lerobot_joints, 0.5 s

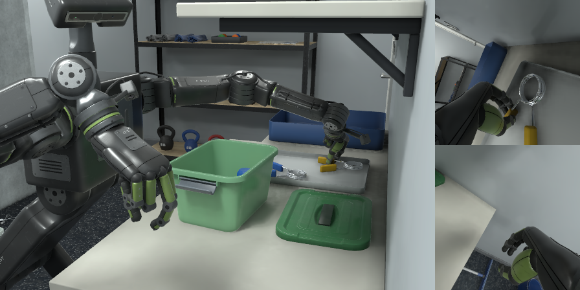R joints 129 88 -101 124 -98 85 -139, 393 -375 196, -1 0 -100, 100 -10 -1, 24, tips 15 27 124, 23 66 126, 6 66 125, -10 40 66, -22 39 59. L joints 93 41 -113 49 59 -89 78, 558 544 23, -33 21 -92, -30 -95 -11, 5, tips 16 -35 124, 24 -56 125, 7 -55 125, -9 -40 59, -21 -40 54. Torso joints 352. Base. Camera 711 -925 487, -34 90 -28, 94 35 0
{"right_j1.pos": 128.7, "right_j2.pos": 87.9, "right_j3.pos": -100.7, "right_j4.pos": 124.0, "right_j5.pos": -97.6, "right_j6.pos": 84.8, "right_j7.pos": -138.8, "right_grip.pos": 25, "right_thumb_x.pos": 14.8, "right_thumb_y.pos": 27.1, "right_thumb_z.pos": 124.3, "right_index_x.pos": 23.3, "right_index_y.pos": 66.3, "right_index_z.pos": 125.7, "right_middle_x.pos": 5.9, "right_middle_y.pos": 66.4, "right_middle_z.pos": 125.3, "right_ring_x.pos": -9.9, "right_ring_y.pos": 40.1, "right_ring_z.pos": 66.3, "right_little_x.pos": -21.7, "right_little_y.pos": 39.1, "right_little_z.pos": 59.4, "left_j1.pos": 93.0, "left_j2.pos": 41.3, "left_j3.pos": -113.3, "left_j4.pos": 49.1, "left_j5.pos": 59.4, "left_j6.pos": -88.7, "left_j7.pos": 77.9, "left_grip.pos": 5, "left_thumb_x.pos": 15.6, "left_thumb_y.pos": -35.3, "left_thumb_z.pos": 123.9, "left_index_x.pos": 24.5, "left_index_y.pos": -55.9, "left_index_z.pos": 125.3, "left_middle_x.pos": 6.5, "left_middle_y.pos": -55.3, "left_middle_z.pos": 125.1, "left_ring_x.pos": -9.5, "left_ring_y.pos": -40.1, "left_ring_z.pos": 59.1, "left_little_x.pos": -21.0, "left_little_y.pos": -40.1, "left_little_z.pos": 53.5, "t1.pos": 352.4, "forward.pos": 0.0, "left.pos": 0.0, "turn_left.pos": 0.0}

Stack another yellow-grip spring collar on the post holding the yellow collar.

{"right_j1.pos": 128.6, "right_j2.pos": 88.1, "right_j3.pos": -100.8, "right_j4.pos": 124.1, "right_j5.pos": -97.7, "right_j6.pos": 84.7, "right_j7.pos": -138.8, "right_grip.pos": 26, "right_thumb_x.pos": 14.6, "right_thumb_y.pos": 26.9, "right_thumb_z.pos": 124.3, "right_index_x.pos": 23.3, "right_index_y.pos": 66.5, "right_index_z.pos": 125.7, "right_middle_x.pos": 5.9, "right_middle_y.pos": 66.6, "right_middle_z.pos": 125.4, "right_ring_x.pos": -10.0, "right_ring_y.pos": 40.1, "right_ring_z.pos": 66.5, "right_little_x.pos": -21.5, "right_little_y.pos": 39.1, "right_little_z.pos": 59.3, "left_j1.pos": 103.5, "left_j2.pos": 48.3, "left_j3.pos": -115.7, "left_j4.pos": 67.8, "left_j5.pos": 57.7, "left_j6.pos": -92.0, "left_j7.pos": 75.8, "left_grip.pos": 0, "left_thumb_x.pos": 18.4, "left_thumb_y.pos": -60.9, "left_thumb_z.pos": 113.0, "left_index_x.pos": 21.0, "left_index_y.pos": -43.9, "left_index_z.pos": 119.8, "left_middle_x.pos": 5.5, "left_middle_y.pos": -41.9, "left_middle_z.pos": 118.8, "left_ring_x.pos": -10.4, "left_ring_y.pos": -41.8, "left_ring_z.pos": 56.5, "left_little_x.pos": -21.1, "left_little_y.pos": -41.2, "left_little_z.pos": 51.4, "t1.pos": 353.5, "forward.pos": -0.1, "left.pos": 0.3, "turn_left.pos": 0.0}
